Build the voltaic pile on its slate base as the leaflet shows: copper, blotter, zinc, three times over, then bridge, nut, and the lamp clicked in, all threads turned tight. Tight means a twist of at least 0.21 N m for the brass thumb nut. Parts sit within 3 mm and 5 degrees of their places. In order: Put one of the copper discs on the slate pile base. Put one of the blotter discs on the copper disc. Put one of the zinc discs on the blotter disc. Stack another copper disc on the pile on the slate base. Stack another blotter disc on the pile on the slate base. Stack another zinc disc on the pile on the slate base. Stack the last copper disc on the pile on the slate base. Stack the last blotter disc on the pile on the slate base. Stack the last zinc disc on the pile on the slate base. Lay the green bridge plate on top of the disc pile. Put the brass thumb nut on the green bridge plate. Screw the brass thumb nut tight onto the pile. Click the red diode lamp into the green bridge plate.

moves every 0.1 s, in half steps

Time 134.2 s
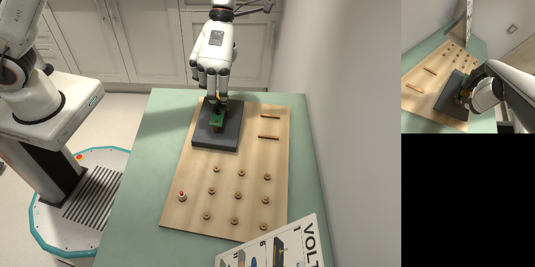C550 R508640404499600500472500404027t520543676i534591678m509592678r486557589l470556580e412545425

R496500499500406500500
R494502501500406500500t501504500i500496500m500496500r500500504l501499504
R493502500500408497500m500495500
R493500500501420496500t501499500i500496500m500499500
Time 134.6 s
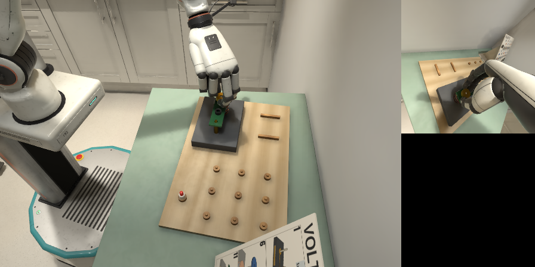C550 R508641404498600500549500413024t521543677i534589678m509589678r486557593l470555584e393534422

R496498499501486496500t500501499i499500499m500499499
R498498499501556496500t500505499i499497499m500498499r500501498l500501498
R502500501501590498500t501510498i499496499m500495498r500500496l501500496
R501500498500598500500i499495499r500500496l501501496
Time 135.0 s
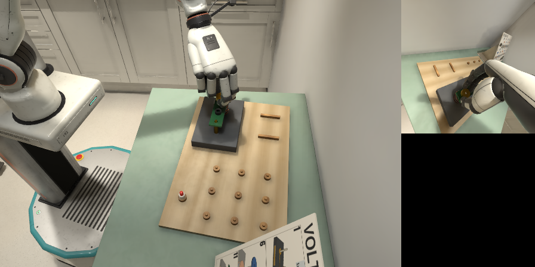C550 R508640404500600500538500408024t521544676i534589678m509590678r486557592l470556583e397536423

R501500498500596500500m500494498r500500496l501501496
R501500498500594500500i499495499r500500496l501501496
R501500498502594501500t501506499i499497499m500496499r500500498l500500498
R501500498502592501500t500502500i500499500m500499500r500500501l500499501
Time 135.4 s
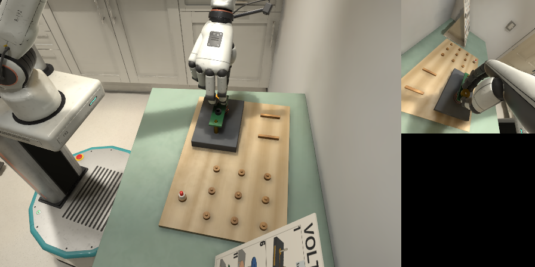C550 R508640404501600500460500408023t521544676i534589678m509589678r486557587l470557578e416550426

R500500497502586501500t500499500i500501500m500501500r500500503
R500502497502562501500t501499500i500502500l500500502
Rt501498500i500502500m500502500
R497500500502506501500
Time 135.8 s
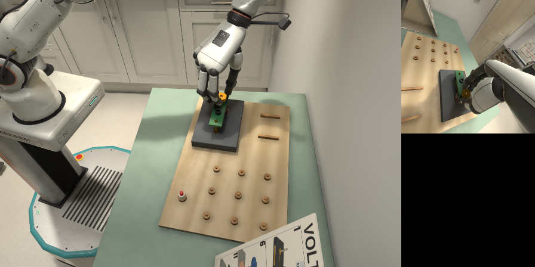C550 R509641404500600499425500434028t521542677i534591678m509592678r487557589l470556580e428561423

Rm500500499
Rm500500499
hold
R497494498500474500500
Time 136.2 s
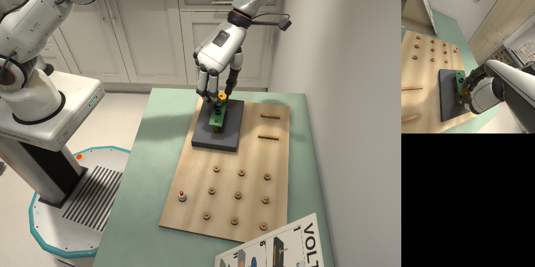C550 R509641404500600500426500433029t521542677i534592678m509593678r487557590l470556580e428562423

R496490499500436500500
R494486501500414500500i500501500r500500501l501500501
R494490501498408499500t500499500r500500502l500500502
R496494502498406499500r499500503l500500502
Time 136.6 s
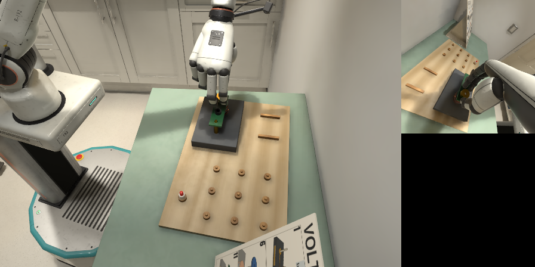C550 R508640404499600500481500402030t521541677i534592678m509593678r487557591l470556582e414547425

R494498501498406499500l500500503
R494500501500408497500t500502500i500497500m500499500r500500502
R494502501500406497500t501505500i500494500m500496500
R493502500500406497500i500494500r500500501
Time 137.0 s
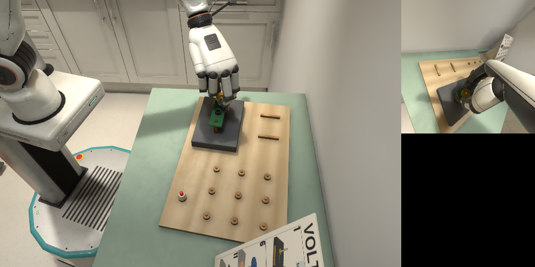C550 R508641405499600500549500413025t521544677i534589679m509591678r486557593l470556584e395535423

R493500500500448497500t500504500i500498500m500501500
R496498499502524497500t500502499i499497499m500499499
R500500500501576498500t500505498i498494498m499497499r500501497l501500498
R501500498500594500500t501508497i498492497m499494498r500500496l501500496
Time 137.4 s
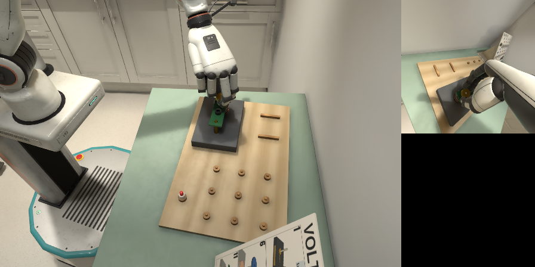C550 R508641405500600500530500404024t521545676i534589679m509591678r486557592l470556583e395535423

R500498500500596500500t501509498i499493498r500500496
R498498499500596500500m500496499r500500496l501501496
R498498499500594500500i499495499
R500500497502592501500t501504499i499497499m500498499r500500499l500500499
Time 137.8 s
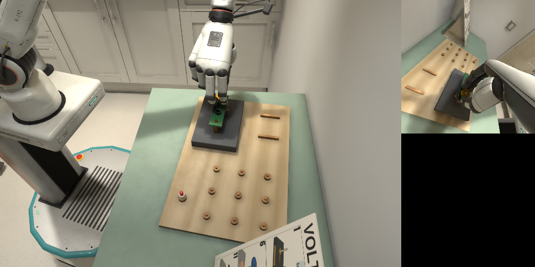C550 R508640405501600500461500408023t521545676i534589678m509590678r486557588l470557578e414547426

R500500497502590501500t500500499i499500500m500500499r500500502l500499502
R498498499502568501500t500499500i500501500m500501500
R497494500502498501500t500499500i500502500m500502500
R496490499500438503500t500498500
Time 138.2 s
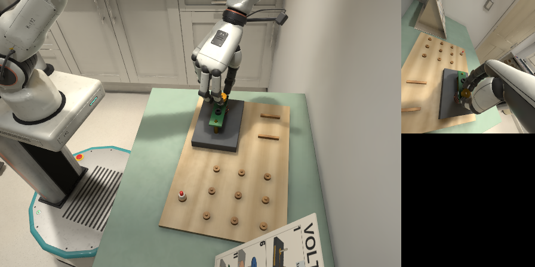C550 R509640405500600500441500419027t521543676i534591679m509592678r486557590l470556581e424557424

R494488501499412502500
R496494499500408500500
R496498499500406500500m500499500
R496500499498406499500i500502500r500500501l500500501
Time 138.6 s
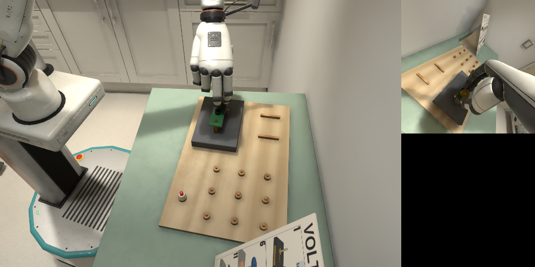C550 R508640404499600500506500400028t521542676i534591678m509592677r486557590l470556581e407542425

R494500501500408497500t501503501i500494500m500497501r500500504l500499504
R493502503501406498500m500496501
R493500500500420497500t501504500m500495500
R494500501501484496500t500502499m500499499
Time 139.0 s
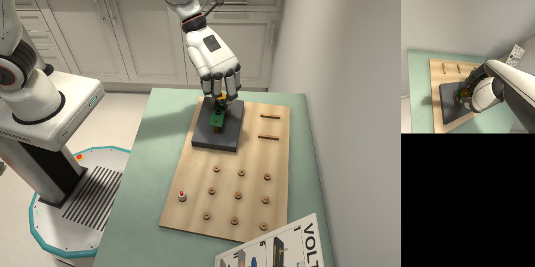C550 R508640404499600499561500421024t522544677i535589679m509589679r486557594l470555584e390533421

R497500500502554497500t500505498i499494498m500498498r499501499l501501499
R502500501501588498500t500509498i498492497m500496498r500500496l501501496
R500500500500594500500t501509498i498492497m500494498r500500496
R498500499500596500500r500500496l501501496
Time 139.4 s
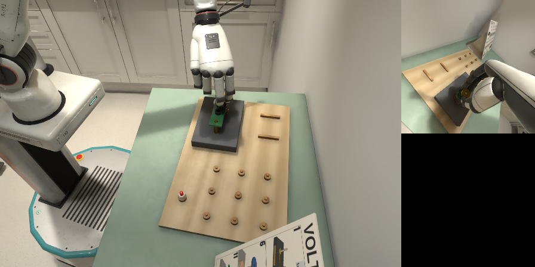C550 R508640405501600500502500400023t520545676i534588678m509590678r486557590l470556581e402539424

R498500499500596500500r500500496l501501496
R498500499500592503500t502507499i499495499m500497499r500500498l501500498
R498500499502588501500t500502500i500499500m500499500r500500501l500499501
R498500499502588501500t500499500i500501500m500501500r500500503
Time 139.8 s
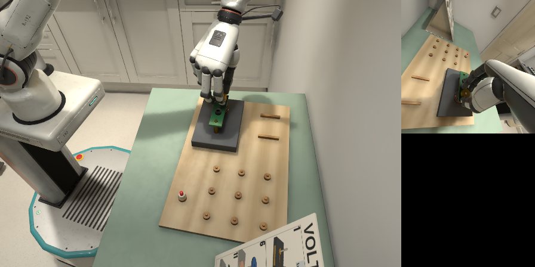C550 R508640404501600499439500421024t520544677i535588679m509590678r486557588l470556579e421553425

R498496499502536501500i500501500m500502500l500500502
R498494499502462501500t500498500i500502500m500502500
R494490501502420501500t500497500i500502500m500502500
R494490501500408500500i500502500
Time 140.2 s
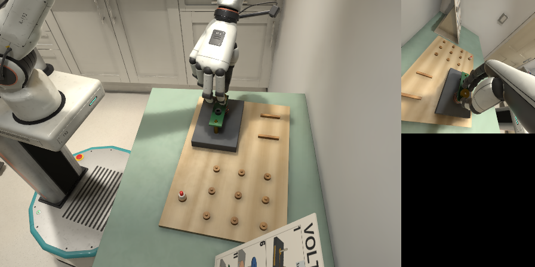C550 R508640405500600501463500407029t520541677i535591679m509593678r486557590l470556581e418551425

R497494500498406499500t500499500
R496498499498406499500i499503500m500499500r500500501l500500501
R496502499498408499500t501503500i499495499m500497500r499500504l500499504
R494502501498406499500t501506500i499493499m500494500
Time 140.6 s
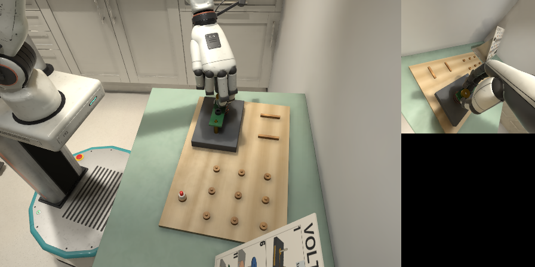C550 R508640405499600500533500405027t521542677i534590678m509591678r486557592l470556583e400537424

R493500500500408497500m500494500
R493500500t501501499i499498499m500498499
R496500499502522497500t501504499i499496499m500498498r500500499l501500499
R500500500501578498500t500508498i499494498m500496498r500500496l501501496
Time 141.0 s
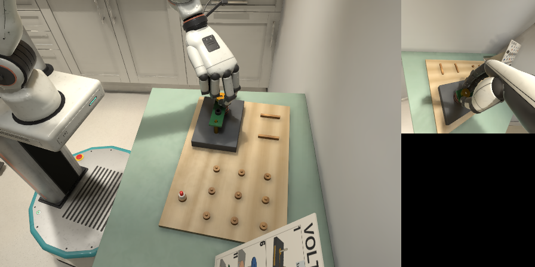C550 R508640405500600501546501411024t521545676i534589679m509591678r486557593l470555584e392533422

R500498500500594500500t500509498i499493498m500495498
R500500500500596500500r500500496l501501496
R500500497500594500500r500500496l501501496
R500500497500596500500l500500498
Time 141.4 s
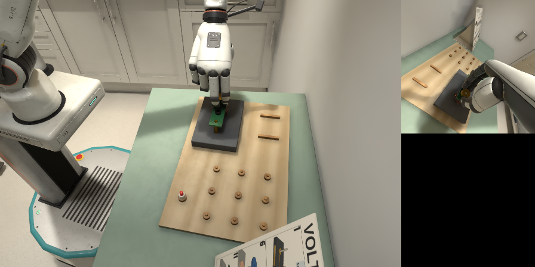C550 R508640405501600500477500403023t521545676i534588678m509590678r486557587l470557578e409543425

R500500497502596501500t501504499i499497499m500498499r500500499
R498500499502590501500t501500500i500501500m500501500r500500503l500500502
R498498499502564501500t500499500
R498494499502498501500t500498500i500502500m500502500
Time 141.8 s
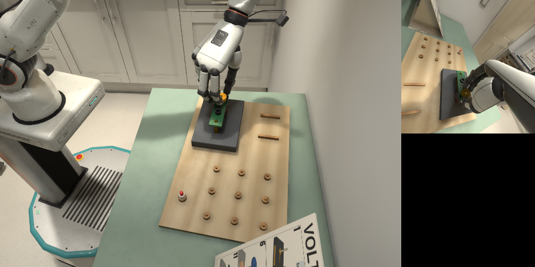C550 R509640404501600500432500427026t520544677i534590678m509592678r486557589l469557580e425558424

R497490498500438503500t500498500i500502500m500502500
R494488501499412502500t500498500m500502500
R494494501500406500500t500498500i500502500m500501500r500500501l501499501
R494498501500406500500t501498500m500499500r500500502l500500502
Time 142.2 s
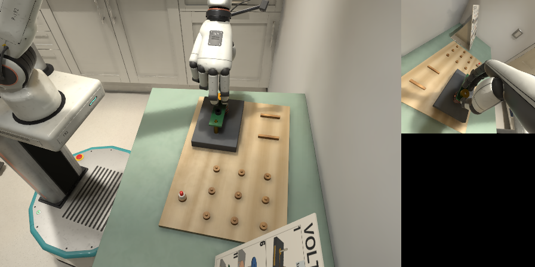C550 R508640405499600500489500401031t520541677i534593678m509594678r486557590l470556581e411545425

R496500499498406499500t501499500r500500503l500500502
R496502499500406497500t501505500i499494500m500495500r500500503l501499504
R493502500500406497500m500494500l501499503
R493500500500420497500t500505500i500494500m500494500
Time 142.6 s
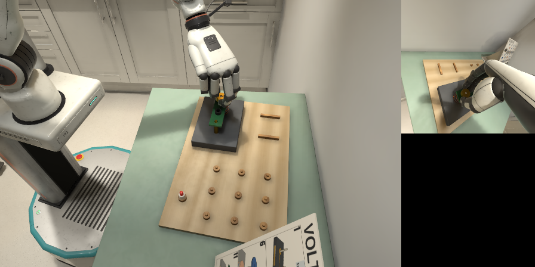C550 R508641405499600499556500417025t522544677i534590679m509590679r486557594l470555585e393534422

R494498501501486496500t500501499i500497499m500498499
R500498500502556497500t500504498i499495498m500497497r500501498l500500499
R502500501501588498500t501508497i498493497m500495497r500500496l501500496
R500500500500596500500t501509498m500494498r500500496
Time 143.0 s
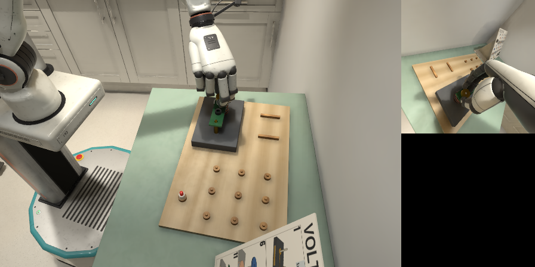C550 R508641405500600500521500402023t521545676i534589678m509590678r486557591l470556582e397536423

R500498500500596500500r500500496l501501496
R501498498500596500500i499494499r500500496l501501496
R498500499502594501500t501506498i499496499m500496498r500500498l501500498
R498500499502592501500t500502500i500499500m500499500r500500501l500499501
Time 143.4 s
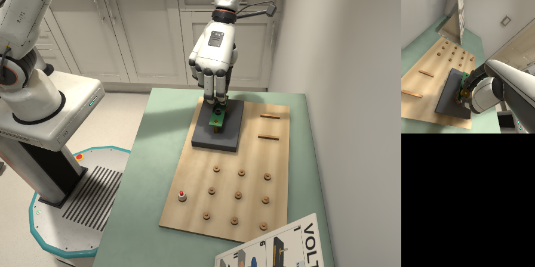C550 R508640405501600500453500412023t521544676i534589678m509590678r486557587l470556578e416549425

R500500497502588501500t500499500i500501500m500501500r500500503l500499502
R500500500502562501500t500499500i500502500m500502500l500500502
R498502499502526501500t500498499i500502499m500502499
hold
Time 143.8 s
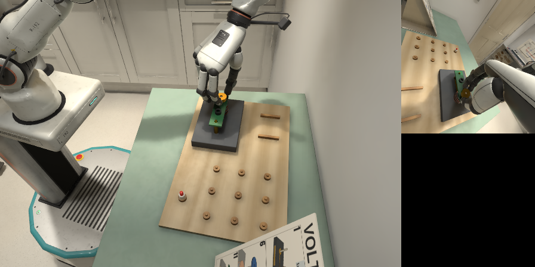C550 R509641405500600500424500434028t520542676i534591678m509592678r486557590l470556581e427561423

R497500500t500499500
hold
R497494498500472500500
R497490498500436500500i499500500
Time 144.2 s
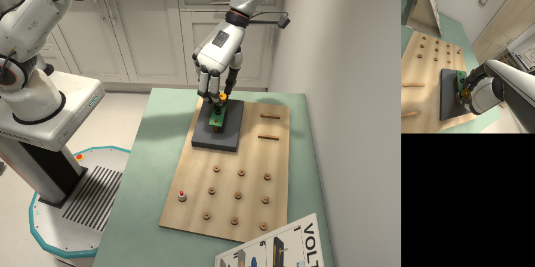C550 R509641404500600500435500424029t520542676i534592677m509593678r486557590l470556581e426560424

R494488501500414500500m500501500r500500501l500500501
R494492501500408500500t501499500r500500502l500500502
R496494499498408499500m499500500r500500503l500500502
R496498499498408499500m500499500l501500502
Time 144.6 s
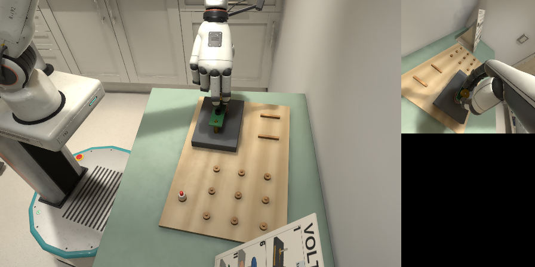C550 R508640404499600500498500400030t521541676i533592678m509593678r486557592l470556583e409543425

R494500501500408497500t500500501m500498500r499501502l501500502
R494502501500406497500t500503501i500497501m500495500
R492502501500406497500m500495500l500500501
R493500500500448497500t500505500i500495500m499500500
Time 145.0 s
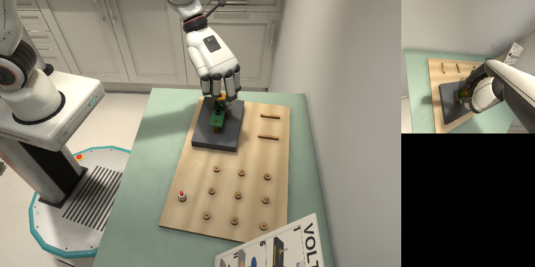C550 R507641404499600499561500421026t521543677i534591679m509590678r486557594l470556585e391533422

R497496500501526496500t500502499i500498499m500499499
R502498501502578497500t500505498i499495498m500497498r500500498l500500498
R503498500501594498500t501508497i499494498m500495498r500500496l501500496
R501500498500596500500t501509498m500494499r500500496
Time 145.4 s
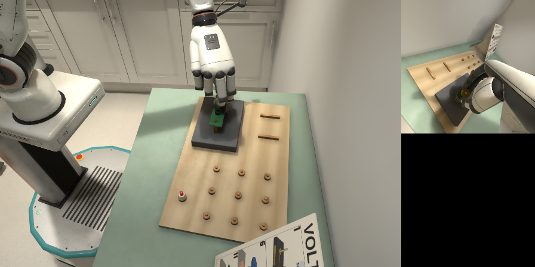C550 R508641405501600500511500401024t521545676i534589678m509590678r486557591l470556582e400537424

R498500499500596500500t502509498m500494499r500500496l501501496
R498498499502594501500m500495498
R500500497502590501500t501504499i500498500m500498499r500500499l500500499
R500500497502588501500t499500500i499500500m500500499r500500502l500499502
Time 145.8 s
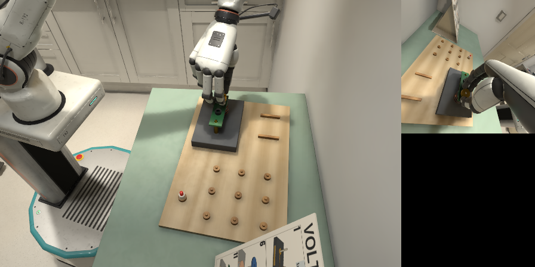C550 R508641405501600500453500412023t521545676i534589678m509590678r486557588l470557579e418551425

R498498499502566501500t499499500i500501500m500501500
R498496499500498503500t500498500i500502500m500502500
R496490499500438503500
R494488501500412500500
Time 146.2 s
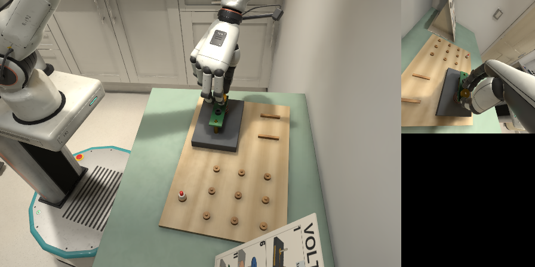C550 R508640405499600500456500410028t521542676i534591678m509592678r486557590l470556581e421553425

R496492499498408499500i500501500
R496498499498408499500t500499500r500500502l501500501
R494500501500404500500l501500502
R494502501501404498500t501504500i500494500m500495500r500500503l500500503
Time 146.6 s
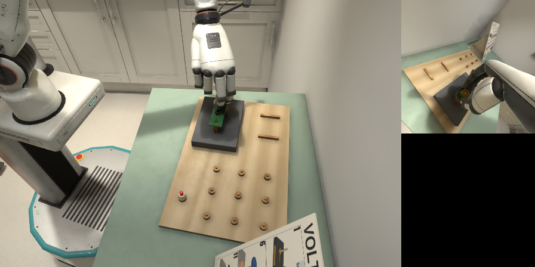C550 R508640405498600500525501403029t521542676i534592678m509592678r486557592l470556583e402539424

R494502501500406497500
R493500500500422497500i500494500m500499500
R494498501501488496500t500501500i499497499m500499499
R498500499501556496500t500504499i499495498m500496498r500501498l501500498
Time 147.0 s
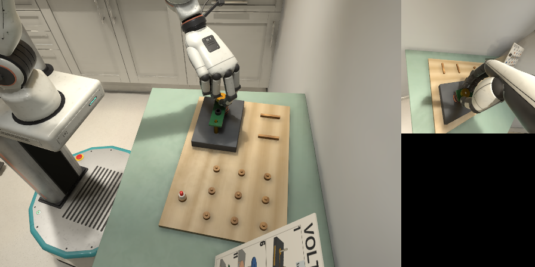C550 R508641405500600500553500415025t521544677i534590679m509590678r486557593l469556584e390533421

R502500501501588498500t500508498i498493498m500494498r500500496l501501496
R500500500501596498500t501509497i499494498r500500496
R500500500500594500500r500500496l501501496
R500500500502596501500r500500496l501501497
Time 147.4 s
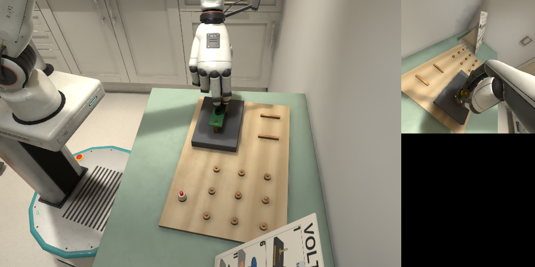C550 R508641404501600500494500400023t521544676i534588678m509589678r486557589l470557580e407542425

R500500500502594501500t501506499i499496499m500497499r500500498
R500498497502590501500t500502500i500499500m500499500r500500501l500500501
R500500497502588501500t500499500i500501500m500501500r500500503l500499502
R498498499502534501500t500499500i500501500m500501500
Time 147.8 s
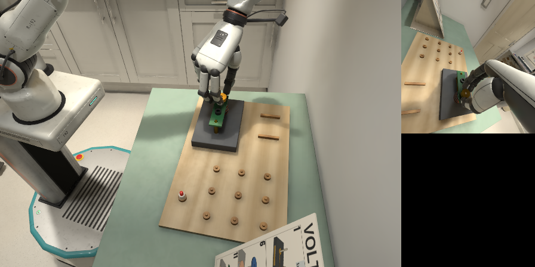C550 R509641404500600499430500429026t520543676i535589679m509591678r486557589l470557580e425558424

R497494500500462503500t501498500i500502500m500502500l500500501
R494488501500420500500t500498500i500503500
R496490499500408500500t500498500
R496494499500406500500
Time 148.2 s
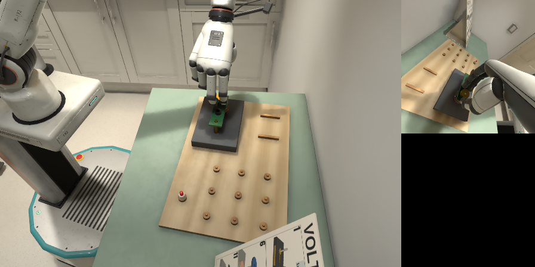C550 R508640405499600500481500402030t520541676i534592679m509592678r486557590l469557581e414547425

R496498499498406499500i499501500r500500502l500499502
R494500501500408497500t501502500i499496499m500497499r500500504l501499504
R494502501500408497500t501505500i499493499m500494499
R493502500500406497500i500494500
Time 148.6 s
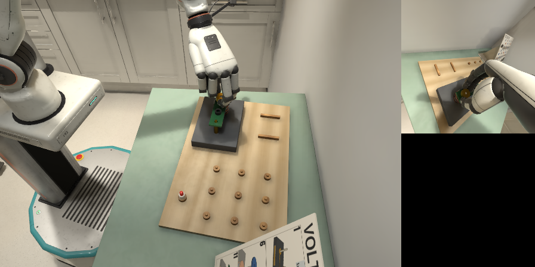C550 R508641404499600500549500413025t521543677i534589678m509590678r486557593l470556584e395535423

R494500501500448497500t500504500i500501500m499500500
R497498500502524497500t500502499i499498499m500499499
R500500500502576497500t500505498i499495498m500496498r499501497l500500497
R501500498501594498500t501507498i499493498m500494498r500500496
